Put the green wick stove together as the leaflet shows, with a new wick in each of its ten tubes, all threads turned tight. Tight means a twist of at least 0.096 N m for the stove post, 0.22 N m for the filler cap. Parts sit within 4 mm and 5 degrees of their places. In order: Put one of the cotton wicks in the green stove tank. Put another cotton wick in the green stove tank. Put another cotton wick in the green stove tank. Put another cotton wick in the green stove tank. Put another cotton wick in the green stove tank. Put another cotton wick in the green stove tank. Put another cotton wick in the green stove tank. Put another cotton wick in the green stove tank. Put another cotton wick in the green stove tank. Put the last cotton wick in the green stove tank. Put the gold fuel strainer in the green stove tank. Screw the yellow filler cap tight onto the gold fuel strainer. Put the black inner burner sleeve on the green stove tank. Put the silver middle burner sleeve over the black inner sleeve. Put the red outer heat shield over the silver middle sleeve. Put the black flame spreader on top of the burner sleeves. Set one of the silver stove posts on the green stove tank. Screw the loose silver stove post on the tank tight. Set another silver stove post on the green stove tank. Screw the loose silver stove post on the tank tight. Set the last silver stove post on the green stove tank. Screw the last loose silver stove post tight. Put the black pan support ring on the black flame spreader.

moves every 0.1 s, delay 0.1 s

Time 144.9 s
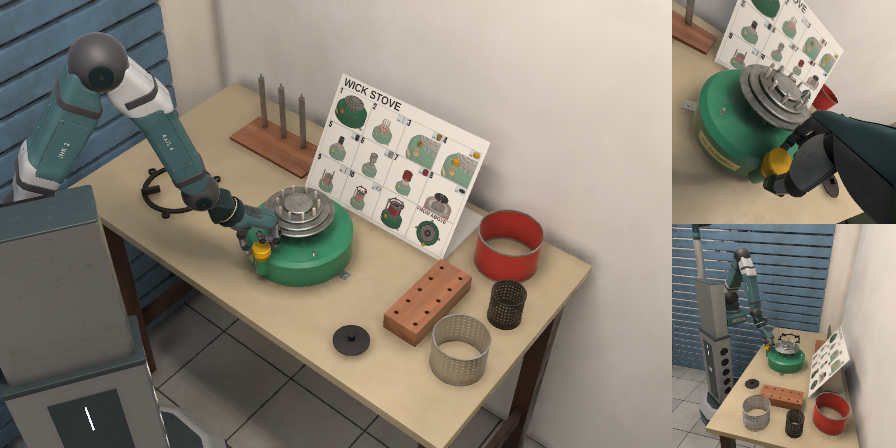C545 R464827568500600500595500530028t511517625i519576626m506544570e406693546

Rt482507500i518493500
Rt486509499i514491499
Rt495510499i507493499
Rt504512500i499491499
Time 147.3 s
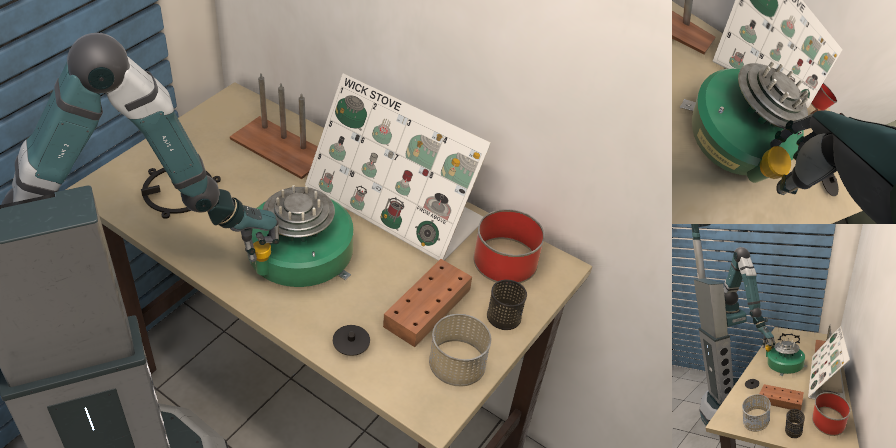C545 R464827567501600500596499530013t495527625i533566625m506544570e406693545

Rt509513499i494488497
Rt510508500i494491497
Rt512507500i494492497
Rt513507500i493492497
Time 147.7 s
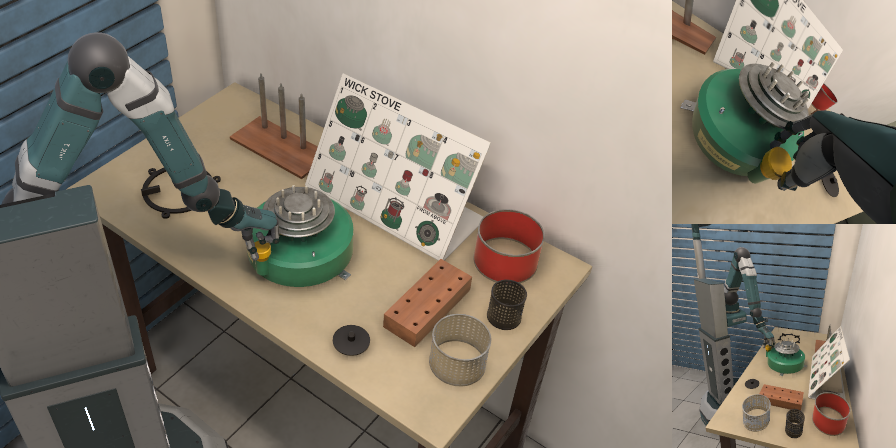C545 R464828568500600500595499530012t496528624i531565625m506544570e406693546

Rt514507499i492493497
Rt515507499i491493497
Rt516508498i491492497
Rt516510498i492491497
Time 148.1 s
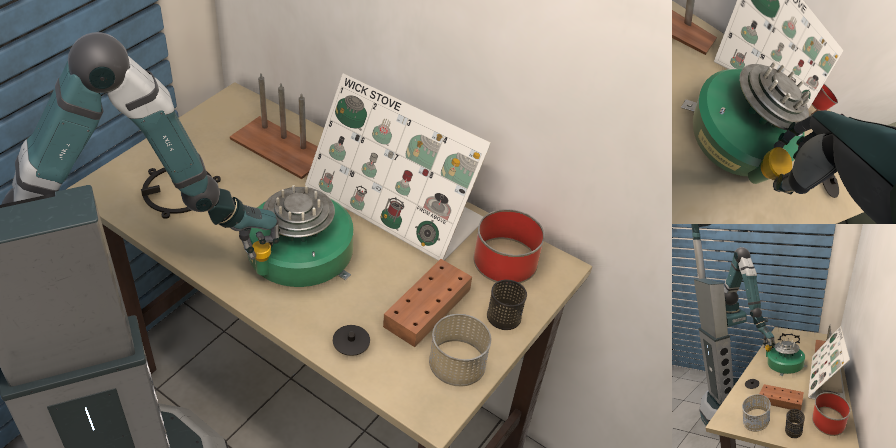C545 R464828568500600500595500530019t504522625i523570625m506544570e406693546

Ri494489498
Rt511513498i496489498
Rt505499500i497502500
Rt503496500i499505500
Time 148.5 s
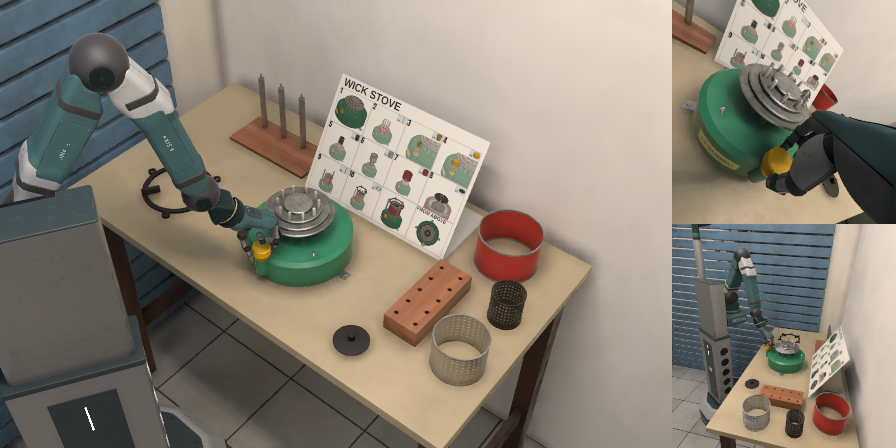C545 R464828568500600500595500530023t512520625i515572625m506544570e406693546

Rt500496500i502504500
Rt493499500i508501500
Rt485503500i515496500
Rt482508500i517493500
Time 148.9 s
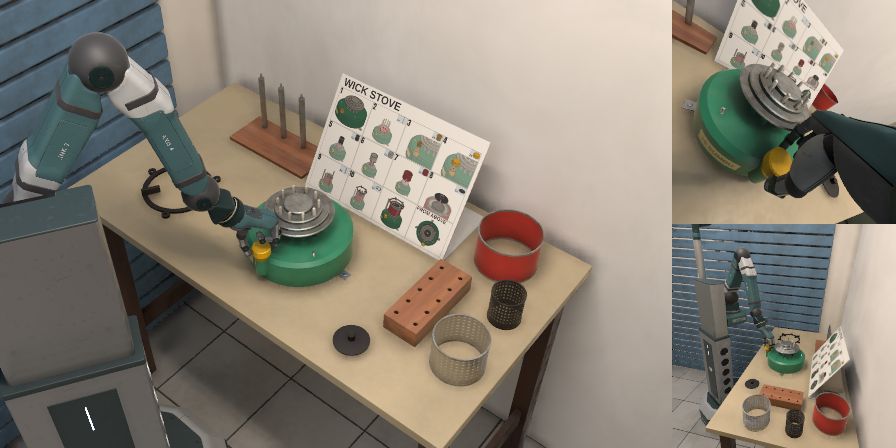C545 R464828568500600500595500530026t507518625i522574625m506544570e406693546

Rt487509500i513492500
Rt497511500i505493499
Rt506513500i498490498
Rt509513499i494489497
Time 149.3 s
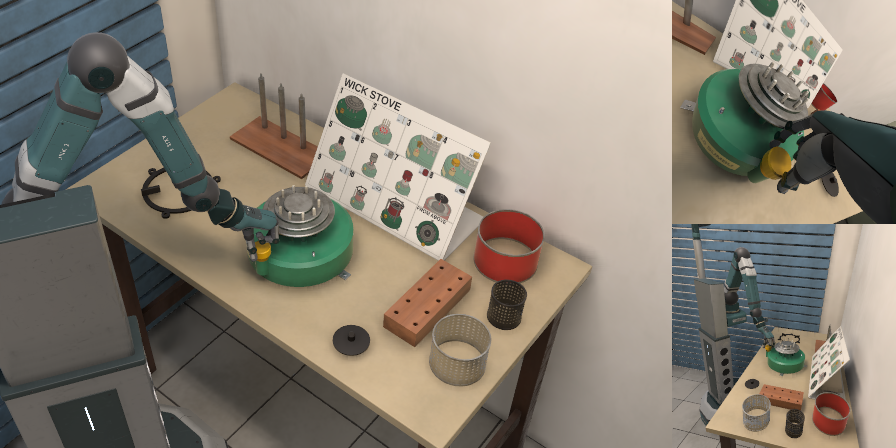C545 R464827568500600500595499530012t496528625i533565625m506544570e406693546

Rt510509500i494491498
Rt511507500
Rt512507500i494492498
Rt513507499i493493497
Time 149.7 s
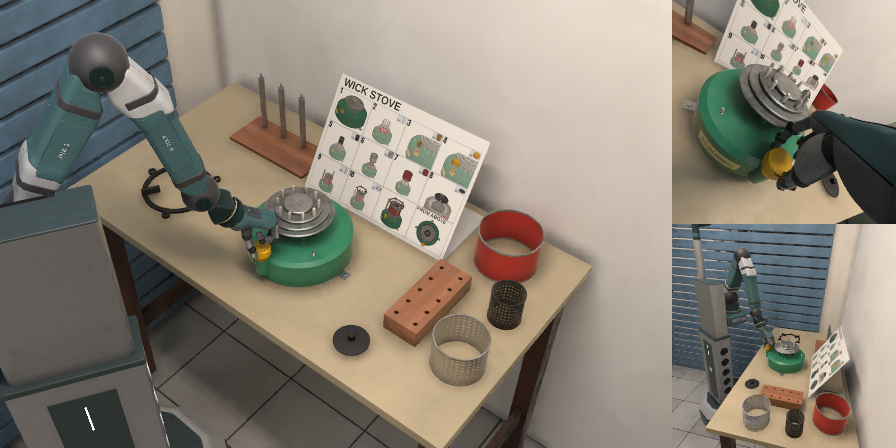C545 R464828568501600500595499530013t498527625i531565625m506544570e406693546

Rt514508499i491493497
Rt515509498i491493497
Rt514510498i491492497
Rt513511497i493490497
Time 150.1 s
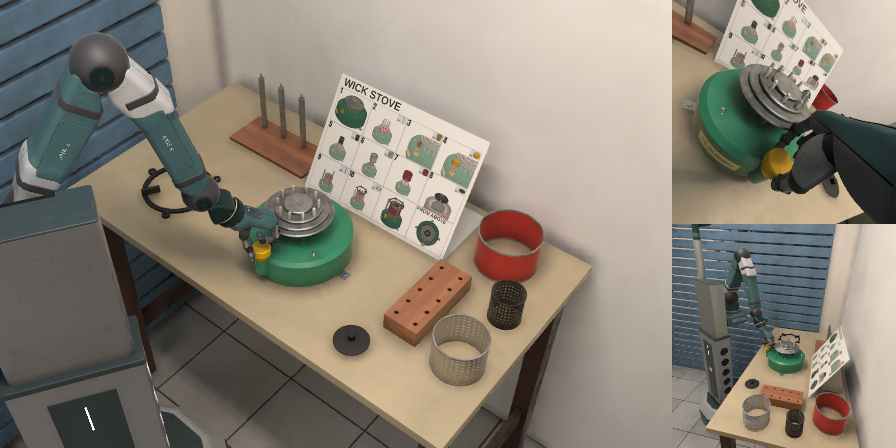C545 R464828568500600500595500530020t507522625i521570625m506544570e406693546

Rt511512498i495489498
Rt505499500i497502500
Rt503496500i499505500
hold
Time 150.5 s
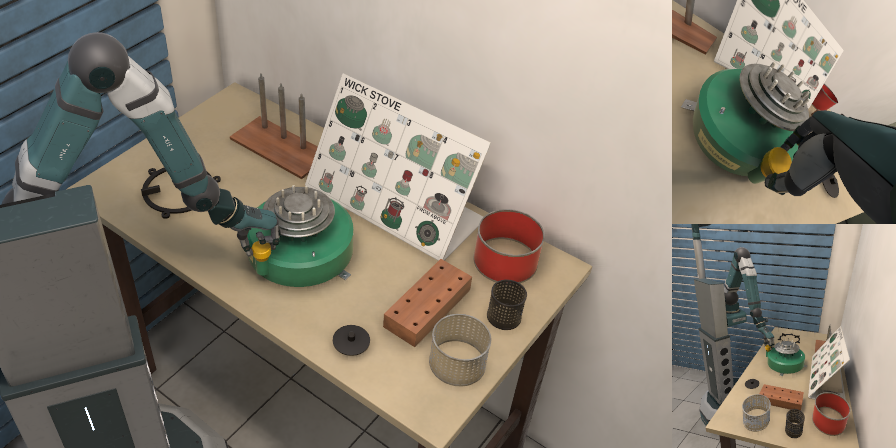C545 R464828568500600500595500530025t514519625i515574625m506544570e406693546

Rt495498500i505503500
Rt487501500i512499500
Rt482506500i518494500
Rt484508499i516492500
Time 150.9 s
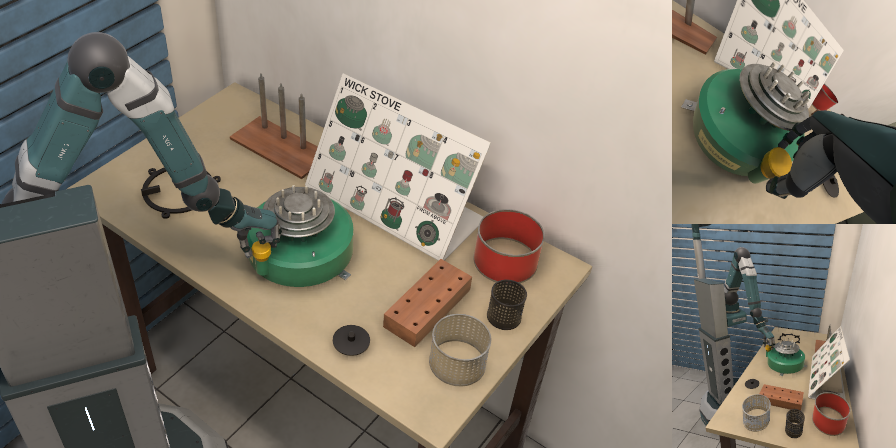C545 R464827568500600500595500530022t499520625i528571625m506544570e406693546

Rt493510500i509493500
Rt502512500i500491499
Rt508514500i495489498
Rt511509500
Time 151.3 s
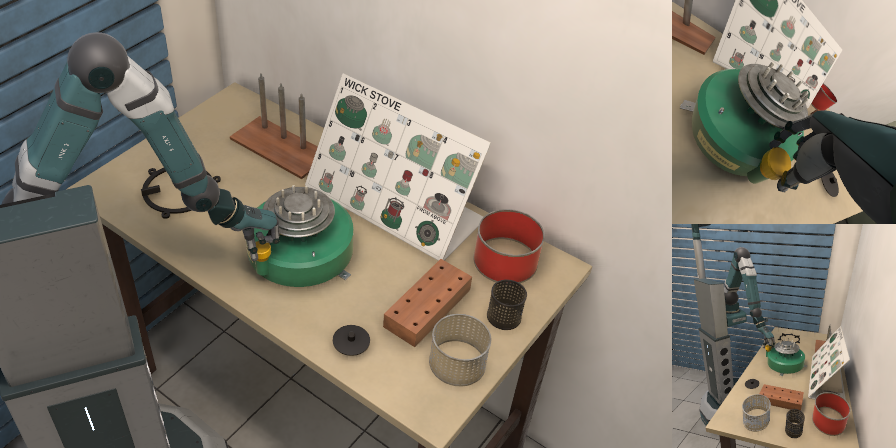C545 R464827568501600500595499530011t495528625i533565625m506544570e406693546

Ri494491497
Rt512507500i494492497
Rt513507499i493493497
Rt514508499i492493497
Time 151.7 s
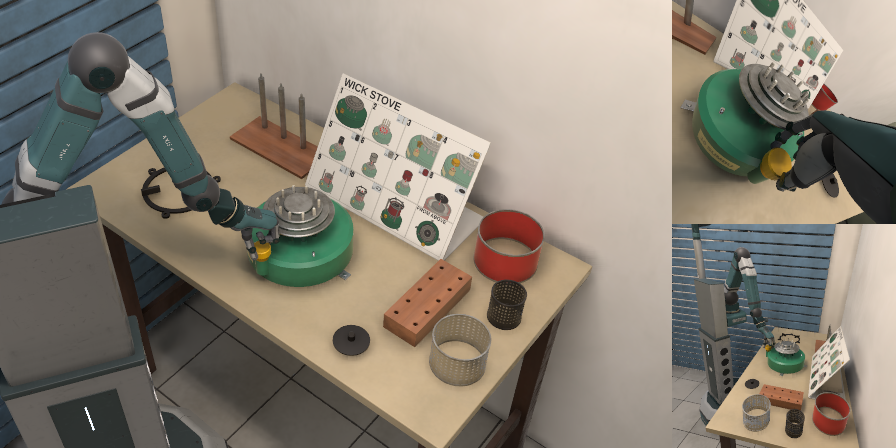C545 R464827568501600500595499530013t498526624i530566625m506544570e406693546

Rt515508498i491493497
Rt515509498i491492497
Rt515511498i492491497
Rt513512498i494489498
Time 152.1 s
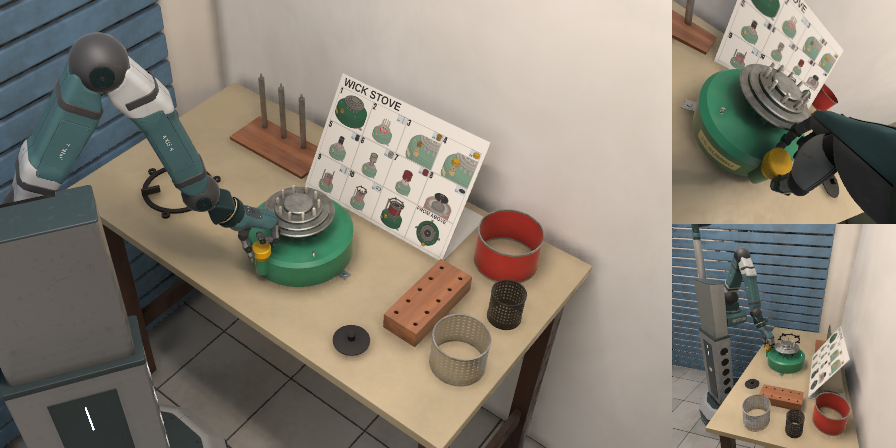C545 R464828568500600500595500530021t508521625i519571625m506544570e406693546

R500500500t507500500i495501500
Rt504498500i498503500
Rt503496500i500504500
Rt499498500i503503500
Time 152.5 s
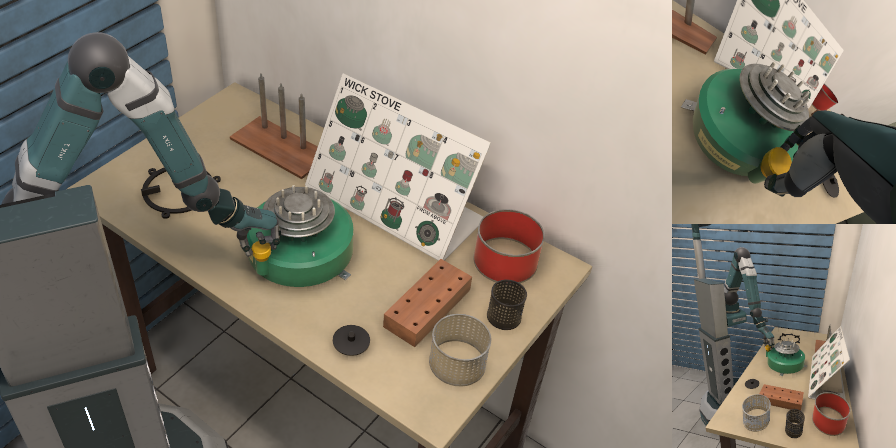C545 R464828568500600500595500530027t514518625i515575625m506544570e406693546

Rt491500500i510500500
Rt484504500i516496500
Rt482508500i517492500
Rt488509500i511493500
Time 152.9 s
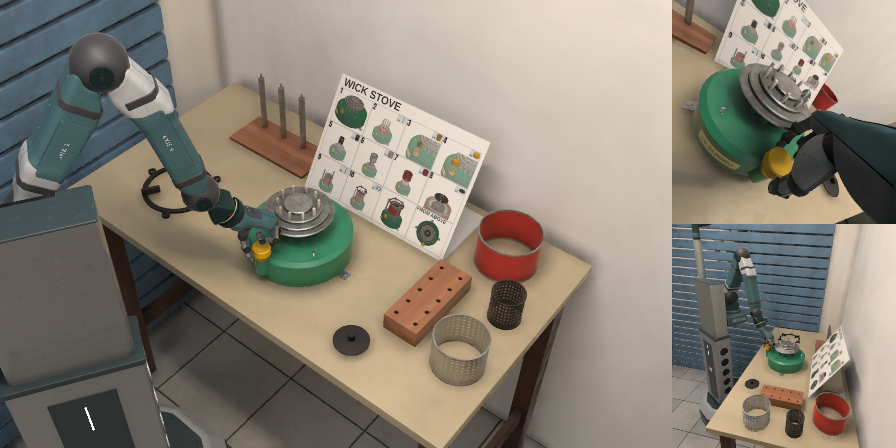C545 R464828567500600500595500530022t499520625i529570625m506544570e406693546

Rt498511500i503492499
Rt507513500i497490498
Rt509513499i494489497
Rt511509500i495491498
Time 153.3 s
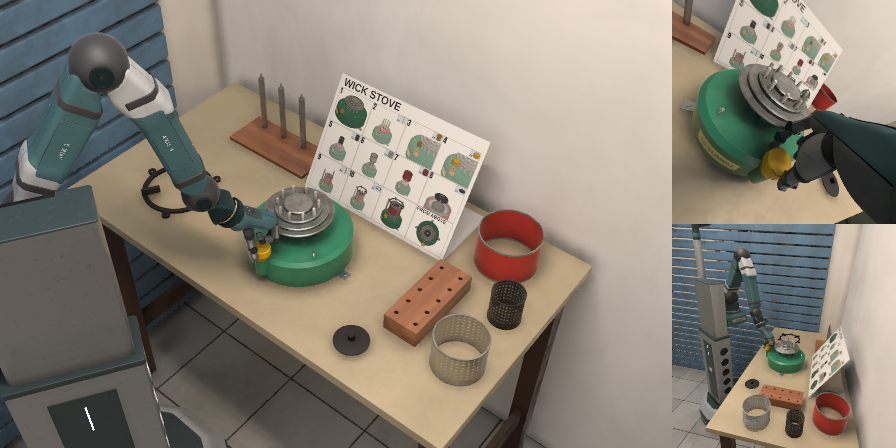C545 R464828568500600500595499530010t496529624i532565625m506544570e406693546

Rt511507500i494492498
Rt512507500i493493497
Rt514507499i492493497
Rt515508499i492493497
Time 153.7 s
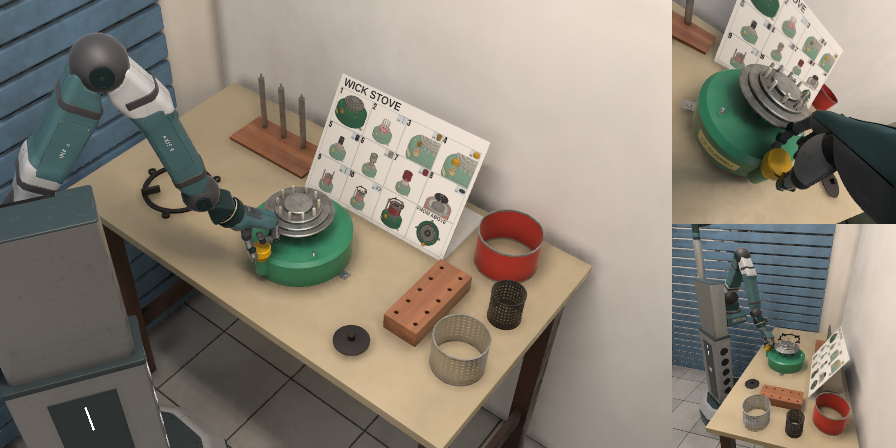C545 R464828568501600500595499530015t499526625i528567625m506544570e406693546

Rt515509498i492492497
Rt515510498i492491497
Rt513511498i493490498
Rt511512498i495489498
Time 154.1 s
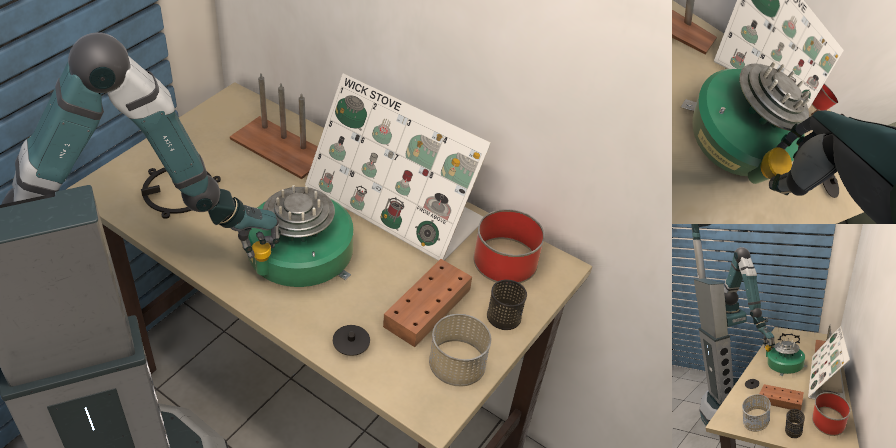C545 R464828568500600500595500530021t510521625i518571625m506544570e406694546

Rt505499500i497502500
Rt503496500i499505500
Rt500496500i501505500
Rt494498500i507502500
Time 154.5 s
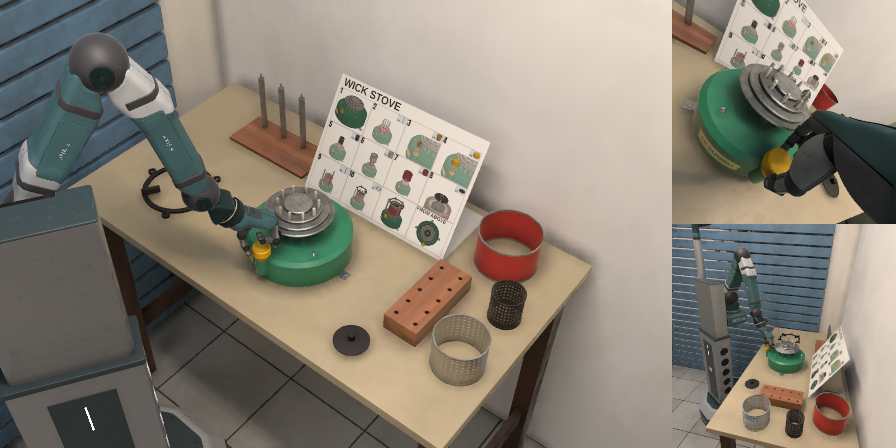C545 R464828568500600500595500530027t514518625i515576625m506544570e406693546

Rt486502500i514498500
Rt482507500i517493500
Rt486509499i514492499
Rt495510499i507493499
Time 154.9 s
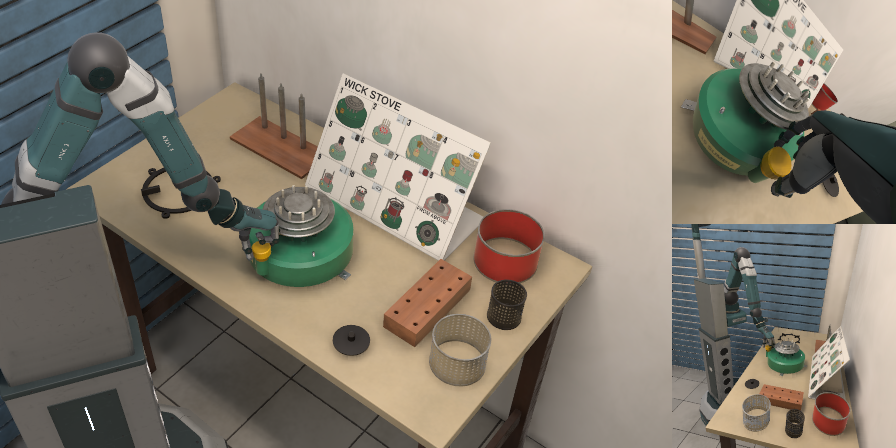C545 R464828568500600500595500530019t496522625i531568625m506544570e406693546

Rt504512500i499491499
Rt508513500i495489498
Rt511509501i495491498
Rt511508500i495492497
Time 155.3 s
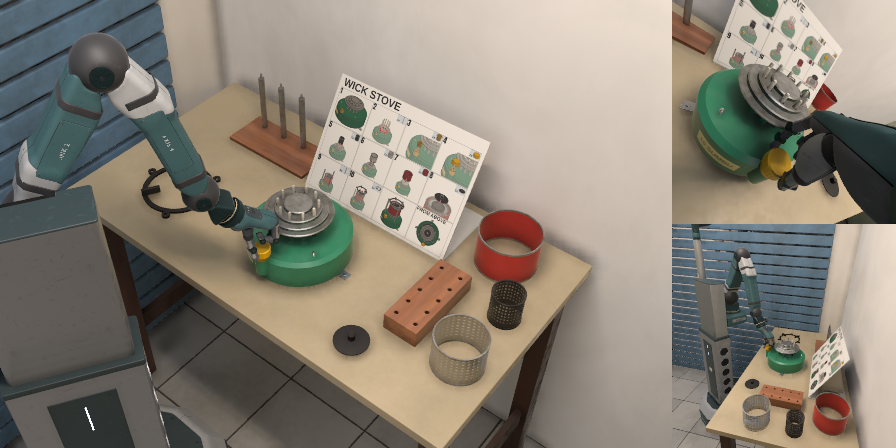C545 R464828568501600500595499530011t496528624i532565625m506544570e406693546

Rt512507500i494492497
Rt513507499i493493497
Rt514507499i491493497
Rt515508498i491493497
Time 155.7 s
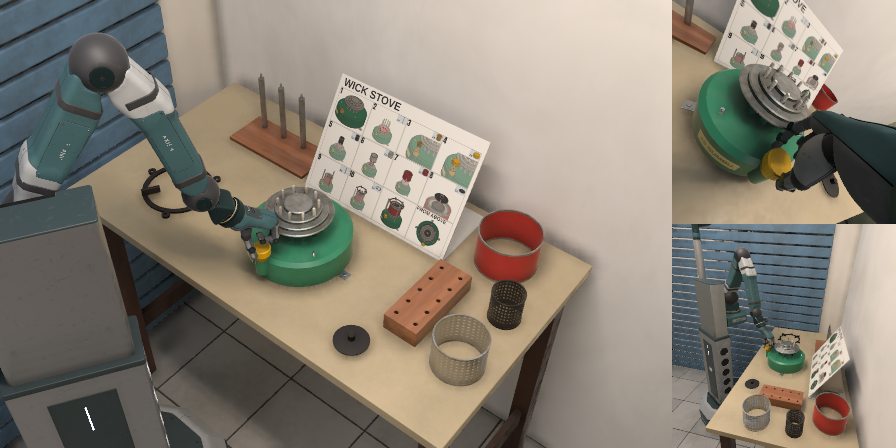C545 R464828568501600500595499530016t500525624i527568625m506544570e406693546

Rt516509498i492492497
Rt515511498i493490498
Rt513512498i495489498
Rt507500500i496501500
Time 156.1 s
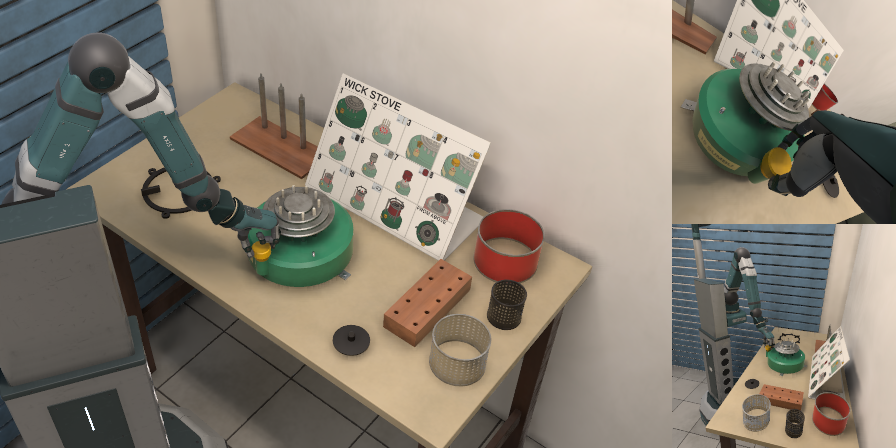C545 R464828568500600500595500530022t511521625i516571625m506544570e406693546

Rt504497500i498504500
Rt502496500i500505500
Rt497498500i504503500
Rt489501500i511500500
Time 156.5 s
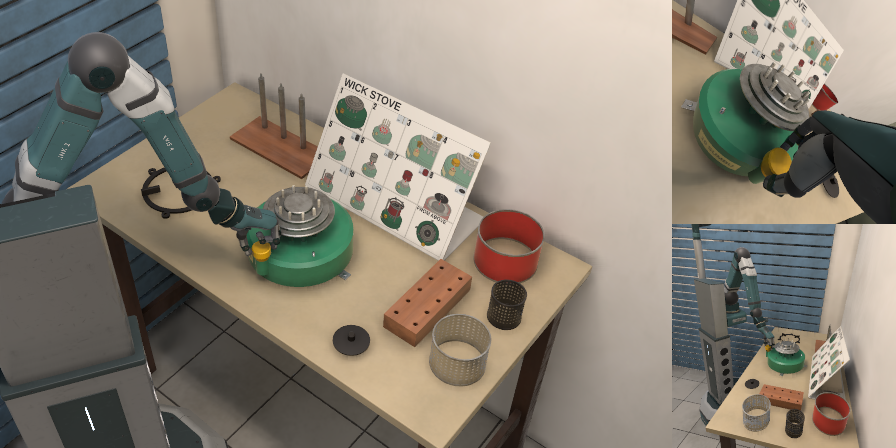C545 R464828568500600500595500530028t513517625i517576625m506544570e406693546

Rt483505500i517495500
Rt482508500i516492500
Rt490509499i510493499
Rt501512500i502492499
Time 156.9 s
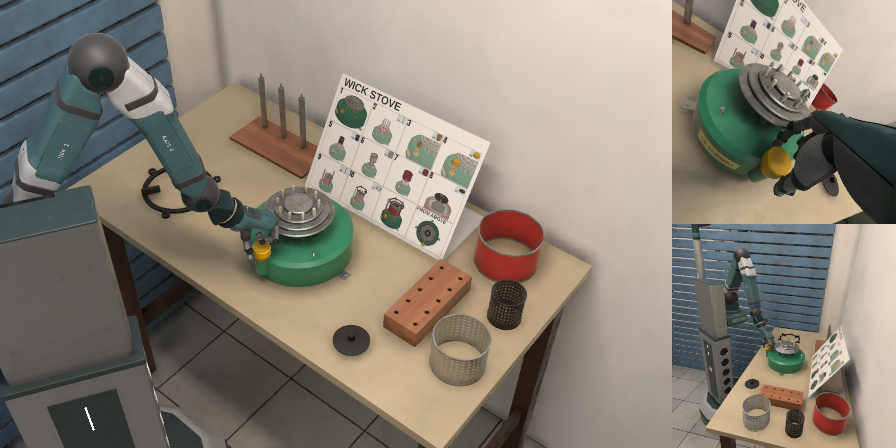C545 R464828567500600500595499530017t494523625i532567625m506544570e406693546

Rt508514500i496489498
Rt509512499i494488497
Rt511508500i495491497
Ri495491497
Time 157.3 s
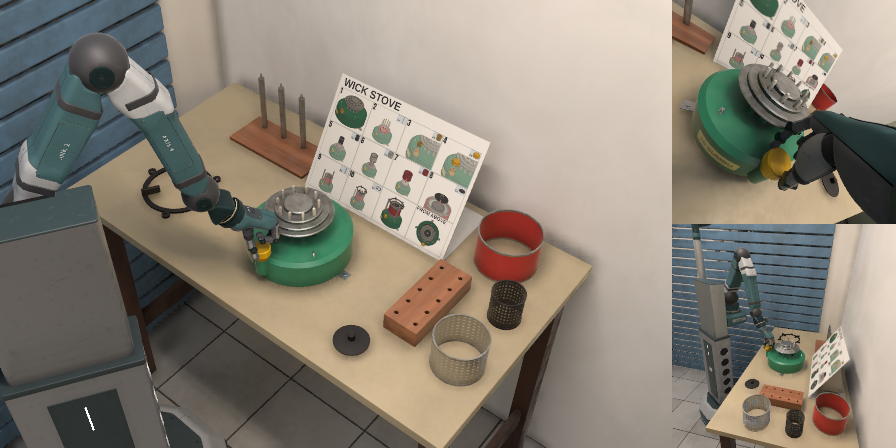C545 R464828568501600500595499530011t496528624i532565625m506544570e406693546

Rt512507500i494492497
Rt513507500i493493497
Rt514507499i492493497
Rt515508499i493492497
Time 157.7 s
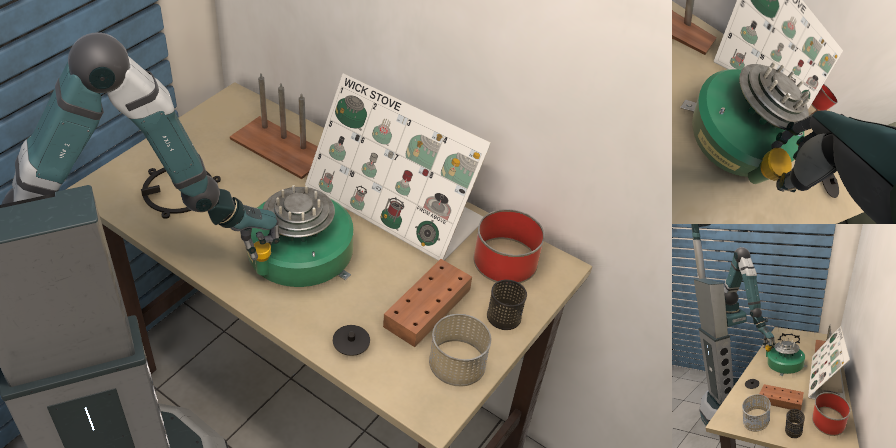C545 R464828568501600500595499530015t498526624i527568625m506544570e406693546

Rt514508499i493491497
Rt514510499i495491497
R499500500i496490498
Rt504498500i499503500
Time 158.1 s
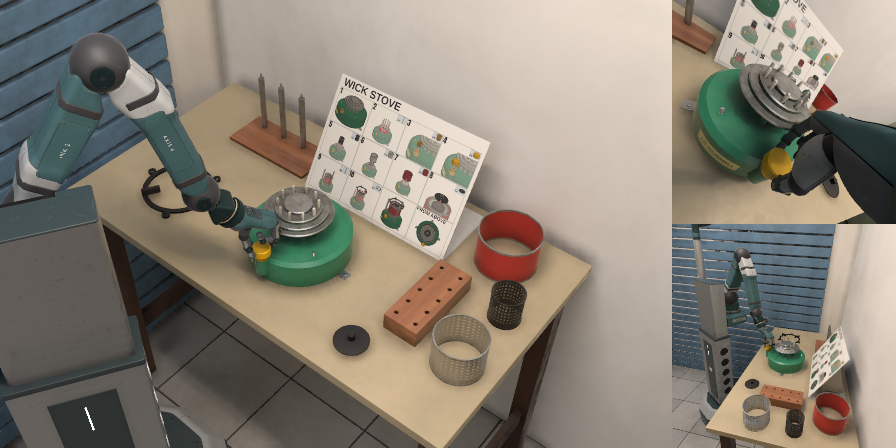C545 R464828568501600500595500530020t506522625i521571625m506544570e406694546

Rt502496500i501505500
Rt500496500i503504500
Rt496499500i507500500
Rt490503500i510497500
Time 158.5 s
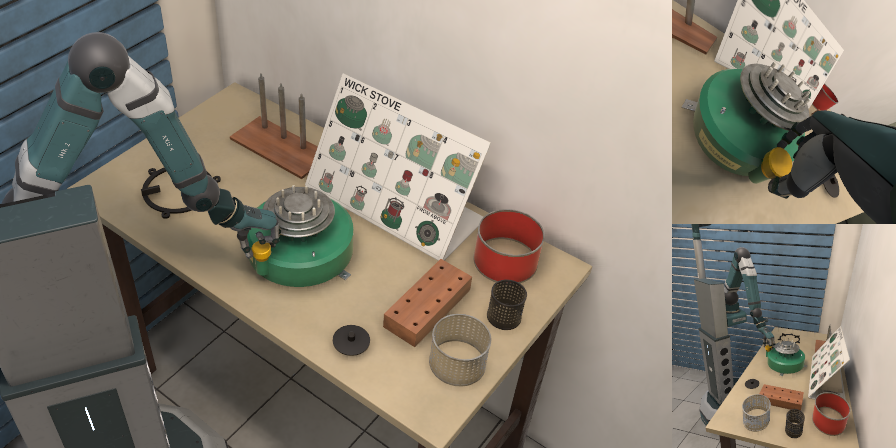C545 R464828568500600500595500530025t504518624i525573625m506544570e406693546

Rt488507500i512495500
Rt492508500i509495500
Rt499510500i503494499
Rt506512500i497491498
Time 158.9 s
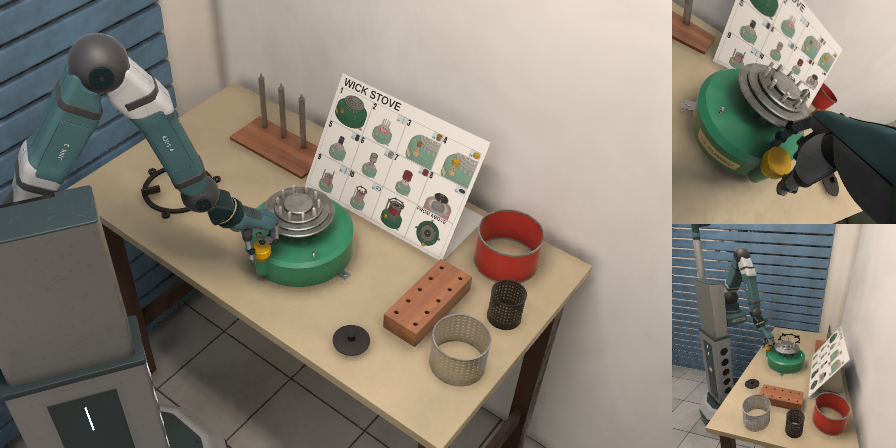C545 R464828568501600501596499530014t495526625i533566625m506544570e406693546

Rt509513499i494489497
Rt511508501i495491498
hold
Rt511508501
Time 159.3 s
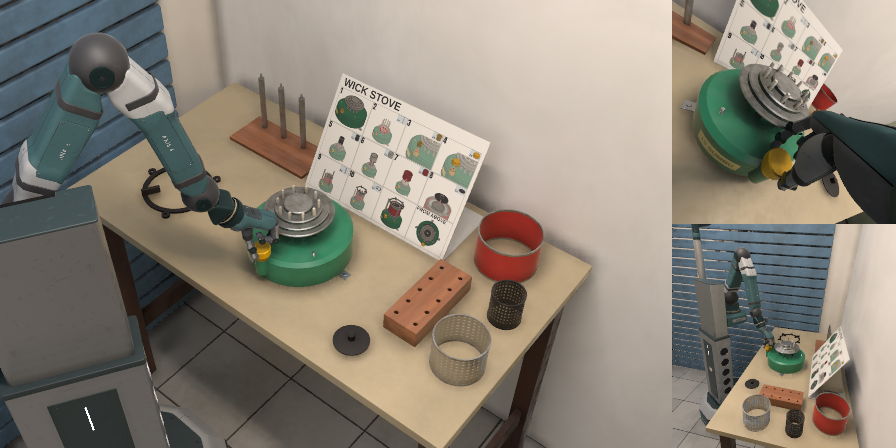C545 R464828568501600500595499530012t496528625i531565625m506544570e406693546

Rt511508500i495492497
hold
Rt511508500i494492498
Rt511508500
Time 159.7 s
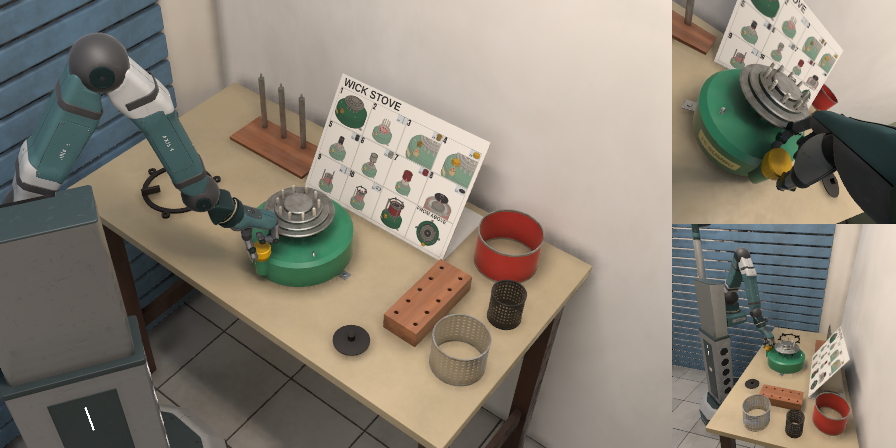C545 R464828568501600500595499530014t498527624i529567626m506544570e406693546

hold
Rt511509499i496491497
Rt502499500i501501499
Rt500497500i503504499
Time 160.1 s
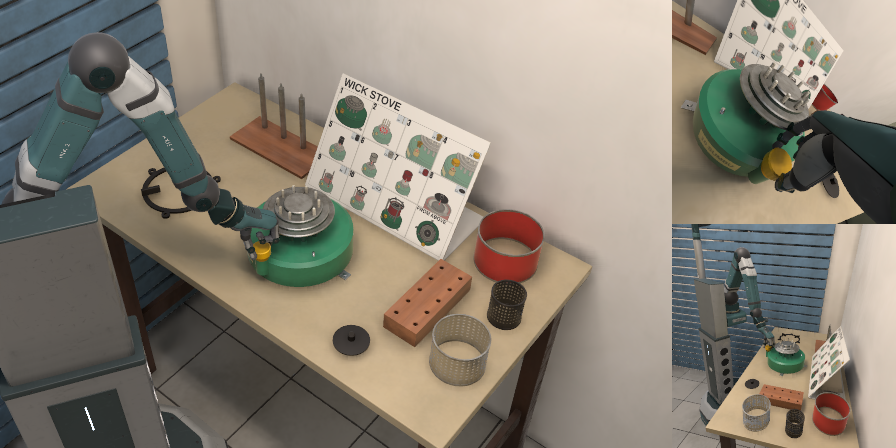C545 R464828568501600500595499530016t499525624i528568625m506544570e406693546

Rt498497500
Rt497498500i504502500
Rt496501500i505500500
Rt496503500i506499500
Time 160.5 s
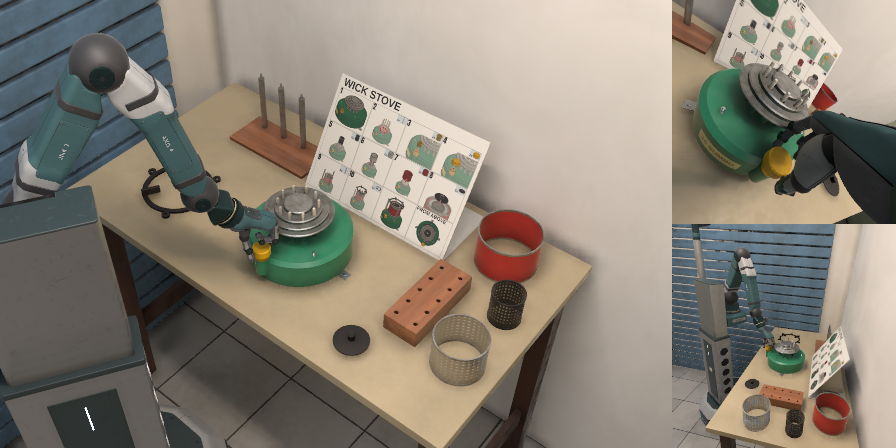C545 R464828568501600501596499530019t496522624i530569625m506544570e406693546

Rt497504500i506499500
Rt500505500i502497499
Rt505509501i498493499
Rt509512500i495489498
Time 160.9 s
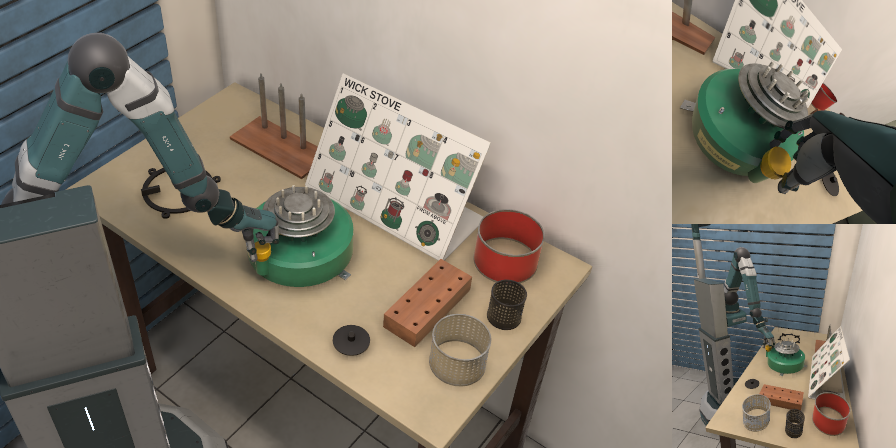C545 R464828568501600501596499530012t495528625i533565625m506544570e406693546

Rt511509501i494491498
hold
hold
hold
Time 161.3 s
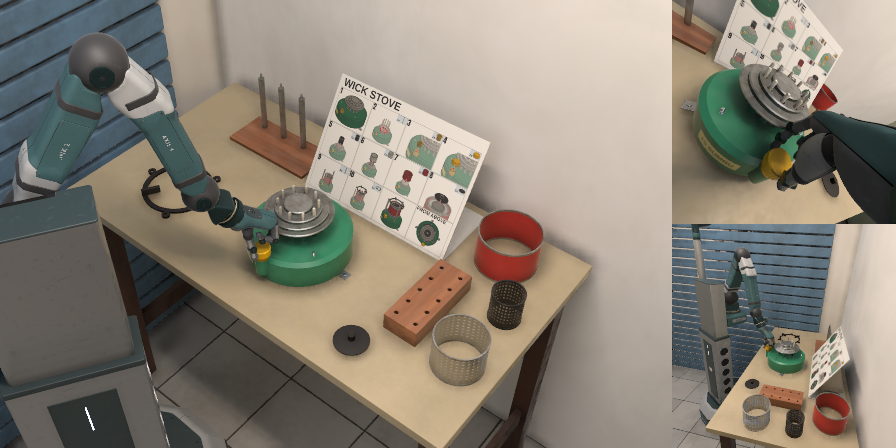C545 R464828568500600500595499530012t496527625i531566626m506544570e406693546

Rt510509500
hold
hold
Rt510509500
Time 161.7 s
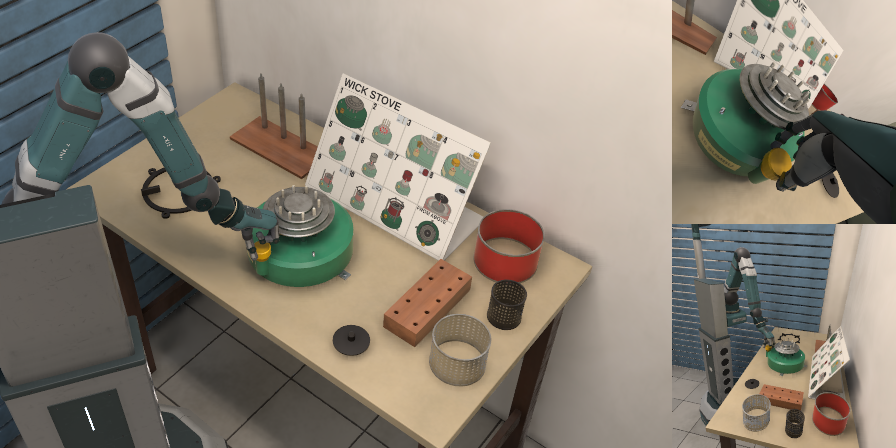C545 R464828568501600500595499530013t497527625i531565626m506544570e406693546

hold
Rt508511499i496490497
Rt504507500i498495498
Rt499500500i502501499
Rt498497500i504504500
Rt501495500i500506500
